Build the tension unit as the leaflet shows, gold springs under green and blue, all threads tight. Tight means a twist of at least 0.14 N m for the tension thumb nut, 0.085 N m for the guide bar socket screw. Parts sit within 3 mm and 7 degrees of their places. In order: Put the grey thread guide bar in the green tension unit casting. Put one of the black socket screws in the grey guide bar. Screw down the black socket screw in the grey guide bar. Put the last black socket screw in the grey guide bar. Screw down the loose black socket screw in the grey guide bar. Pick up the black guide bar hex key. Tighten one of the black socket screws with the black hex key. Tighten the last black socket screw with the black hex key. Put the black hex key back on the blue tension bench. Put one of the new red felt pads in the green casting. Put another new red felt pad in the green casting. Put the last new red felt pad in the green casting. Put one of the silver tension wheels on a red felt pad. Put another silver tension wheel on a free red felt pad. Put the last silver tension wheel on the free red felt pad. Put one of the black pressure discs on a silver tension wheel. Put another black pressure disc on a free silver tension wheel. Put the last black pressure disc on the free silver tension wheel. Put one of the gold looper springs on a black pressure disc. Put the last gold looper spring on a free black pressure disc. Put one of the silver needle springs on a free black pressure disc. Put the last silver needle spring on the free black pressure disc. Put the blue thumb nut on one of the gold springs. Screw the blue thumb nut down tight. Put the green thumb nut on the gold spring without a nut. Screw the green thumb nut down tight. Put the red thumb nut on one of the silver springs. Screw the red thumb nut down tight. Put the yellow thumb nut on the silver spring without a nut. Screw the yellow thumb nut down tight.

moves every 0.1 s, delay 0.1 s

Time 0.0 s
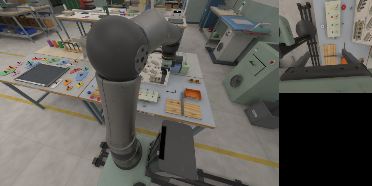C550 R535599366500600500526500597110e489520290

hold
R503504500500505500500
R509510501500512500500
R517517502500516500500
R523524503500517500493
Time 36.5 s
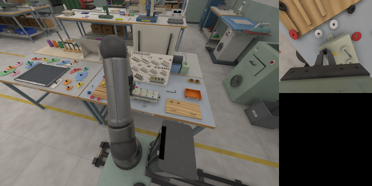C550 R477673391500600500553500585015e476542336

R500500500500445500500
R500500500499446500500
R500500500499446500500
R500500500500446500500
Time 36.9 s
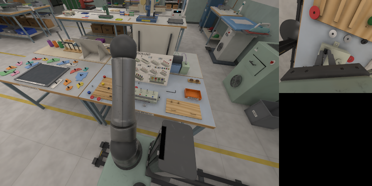C550 R477672391500600500482500598015e485542337

R500500500500453500500
R500500500500473500500
hold
hold
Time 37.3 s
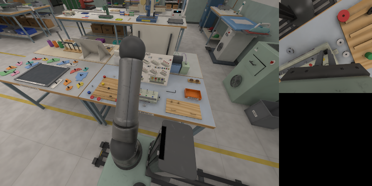C550 R477672391501600500420501560015e491543337

R500500500500501500494
hold
R500500500500500500496
hold
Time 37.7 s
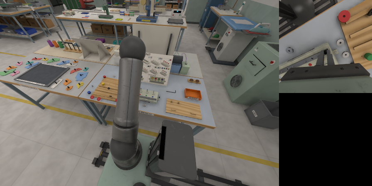C550 R477672391501600500419501559009e491543337

R500500500500507500500
R500500500500528500497
R500500500500546500500
R500500500500553500500
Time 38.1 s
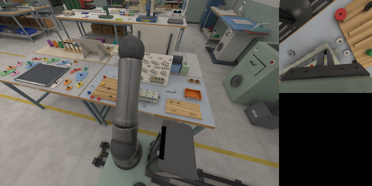C550 R477672391500600500432500573008e490543337

R500500500500555500500
R500500500500555500500
R500500500500554500500
R500500500500554500500
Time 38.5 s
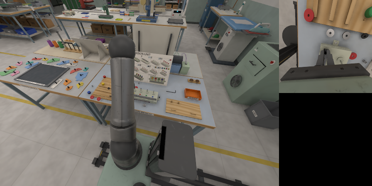C550 R477672391500600500508500600008e481542337

R500500500500555499500
R500500500500555499500
R500500500500554500500
R500500500500554500500
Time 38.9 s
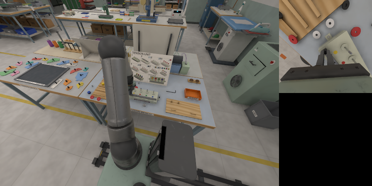C550 R477672391500600500572500569008e472542336

R500500500500555500500
R500500500500554500500
R500500500500554500500
R500500500500554499500
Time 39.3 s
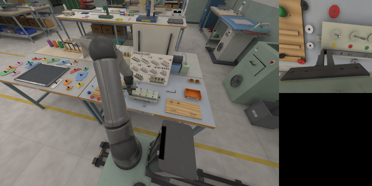C550 R477672391500600500598500483008e464543336

R501501500500554499500
R500501500500555500500
R500501500500555500500
R500501500500554500500
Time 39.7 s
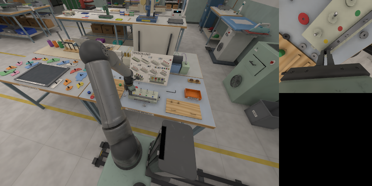C550 R477673391500600500553500415008e455546336

R500501500500554499500e475511499
R500501500500554499500
R500501500500554500500
R500501500500555500500
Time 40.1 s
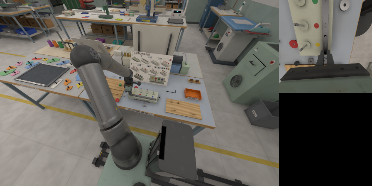C550 R477673391500600500474500404008e445551336

R500501500500555499500
R501501500500554499500
R500501500501547500500
R500501500501527500500
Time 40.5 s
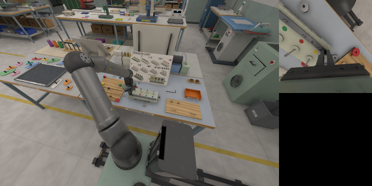C550 R477673392500600500411500455008e436556335

hold
R500501500499501500500
hold
hold
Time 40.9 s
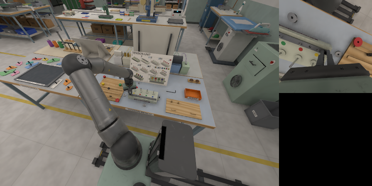C550 R477673392500600500402500478008e433558335

R500501500500500500506
hold
hold
hold
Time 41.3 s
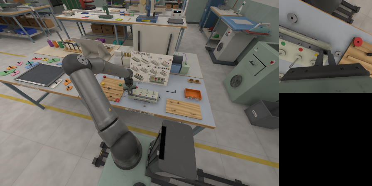C550 R477673392500600500402500478015e433558336

R501500500500492500500
R501500500500472500500
R500499500500454500500
R500499500501446500500
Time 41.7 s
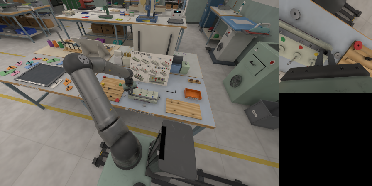C550 R478673392500600500405500468014e436557336

R500500500500445500500
R500500499500446500500
R499500500500446500500
R500499500500445500500
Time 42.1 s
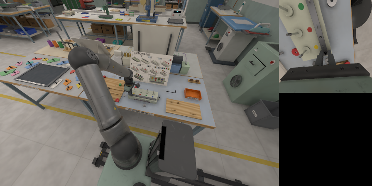C550 R477673391500600500467500406014e444551336

R500499500500445500500
R500500500500446500500
R500500500500446500500
R500500500499445500500
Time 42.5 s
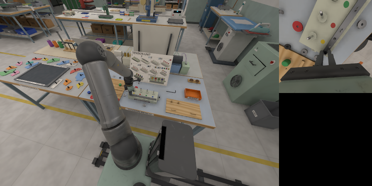C550 R477673391500600500539500408014e454546336

R501499500499445500500
R500500500500446500500
R500500500500446500500
R500500500500446500500
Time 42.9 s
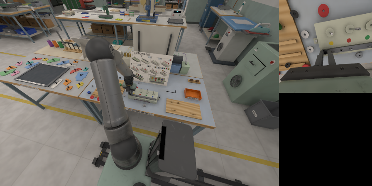C550 R477673391500600500597500477014e463544336

R500500500500446500500
R500500500500446500500
R500500500500445500500
R500500500500445500500
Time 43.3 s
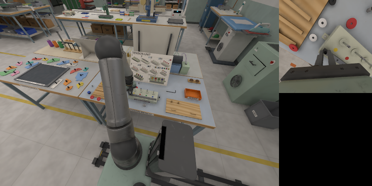C550 R477673391500600500583500556014e472542336

R500499500500446500500
R500500500500446500500
R500500500500446500500
R500500500500445500500
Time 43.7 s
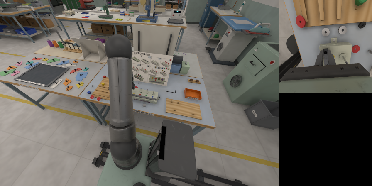C550 R477672392500600500514500599014e481542336

R500500500500445500500
R500500500500446500500e516502501
R500500500500453500500
R500500500500473500500
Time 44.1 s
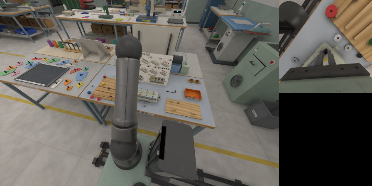C550 R477673392500600500444500583014e489542337

hold
hold
R500500500500501500494
hold
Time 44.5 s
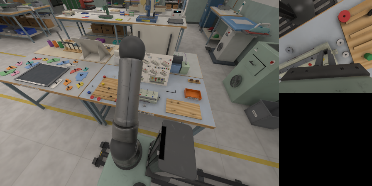C550 R477673392500600500419500559014e491543337

R500500499500500500497
hold
R500500499500507500497
R500500499499528500497
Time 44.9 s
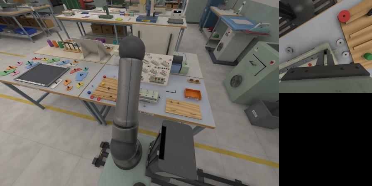C550 R477673392500600500419500559009e491543337

R500500499499547500500
R500500499500554500500
R500500499500555500500
R500500500500555500500
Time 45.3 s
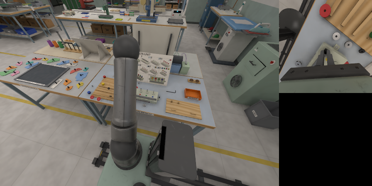C550 R477673391500600500466500594009e485542337

R500500500500554500500
R500500500500554500500
R500500500500555500500
R500500500499555500500
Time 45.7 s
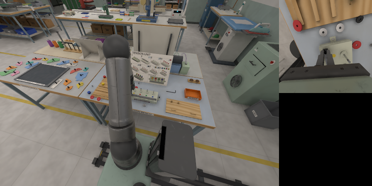C550 R477673391500600500547500588009e476542336

R500500500499554500500
R500500500500554500500
R500500500500555499500
R500500500500555499500
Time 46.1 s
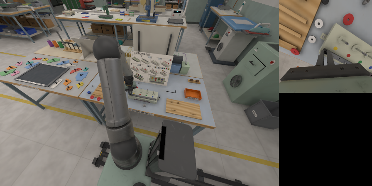C550 R477673391500600500597500524009e468543336

R500500500500554500500
R500500500500554500500
R501500500500554500500
R501500500500554500500
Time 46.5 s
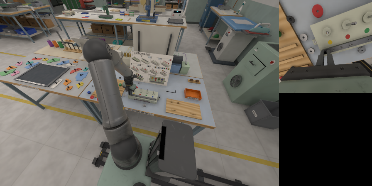C550 R477673391500600500588500453009e458545336

R501500500500555499497
R501500500500555499500
R501501500500554500500
R501501500500554500500
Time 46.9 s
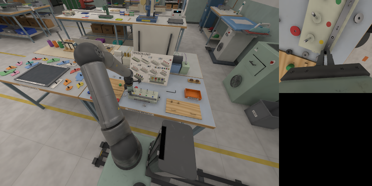C550 R477673391500600500524500403009e449549336

R501501500500555499500
R501501500500555499500
R501501499500554499500
R501501499500554499500
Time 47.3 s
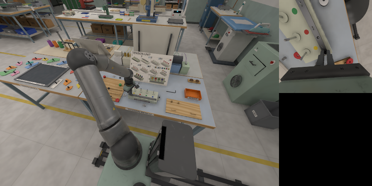C550 R477673392500600500444500417009e440554336

R501501499500548499500
R501501499500527500500
hold
hold
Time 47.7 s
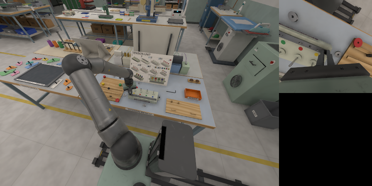C550 R477673392500600500403500477009e434558335

R501501499500500499506
hold
hold
R500500500499499500500
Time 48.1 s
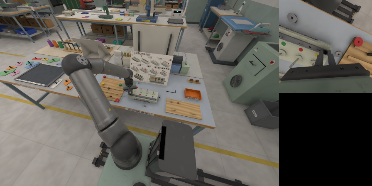C550 R477673392500600501402500478014e433558335

R500500500499498500500
R500500500500483500500
R500500500500461500500
R500500500500449500500
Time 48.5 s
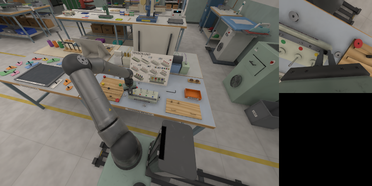C550 R477673391500600500405500468015e434558335

R500500500500446500500
R500499500500445500500
R500499500500445500500
R500500500500446500500
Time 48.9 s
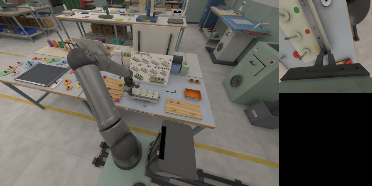C550 R477673391500600500458500409015e443552336

R500500500500446500500
R500499500500445500500
R500500500499445500500
R500500500499446500500
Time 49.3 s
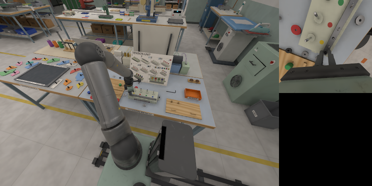C550 R477673391500600500539500408015e452547336

R500500500500446500500
R500499500500445500500
R500500500500445500500
R500500500500446500500
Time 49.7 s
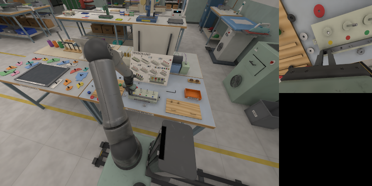C550 R477673391501600500594499467015e461544336

R500500500500446500500
R500500500499446500500
R500499500499446500500
R500499500500445500500
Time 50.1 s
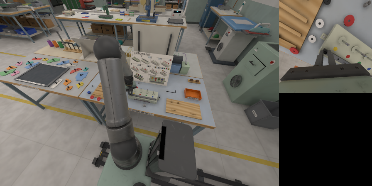C550 R477673391500600500588500547015e470542336

R500500500500446500500
R500501500500446500500
R500500500500446500500
R500500500500446500500e517500500
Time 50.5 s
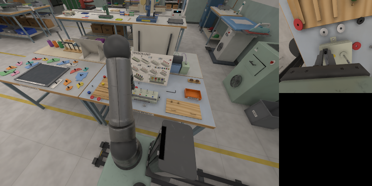C550 R477673391501600500534500594015e479542337

R500500500500446500500
R500500500500462500500
R500500500500484500500
hold
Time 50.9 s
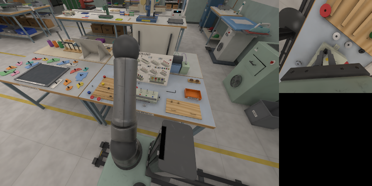C550 R477672392500600500453500588015e486542337

R500500500500500500494
hold
R500500500500501500496
hold
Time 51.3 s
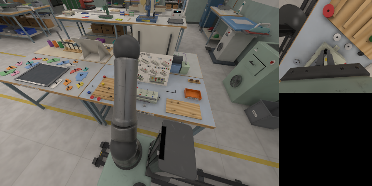C550 R477673392500600500450500586009e486542337

R500500500500501500500
R500500500500517500497
R500500500500539500500
R500500500500551500500
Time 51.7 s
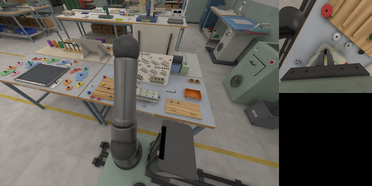C550 R477673392500600500460500591008e485542337

R500500500500554500500
R500500500500554500500
R500500500500555500500
R500500500500555500500
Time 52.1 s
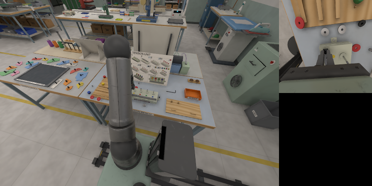C550 R477673391500600500528500596008e477542336

R500500500500554500500
R500500500500554500500
R500500500500554500500
R500500500500554500500
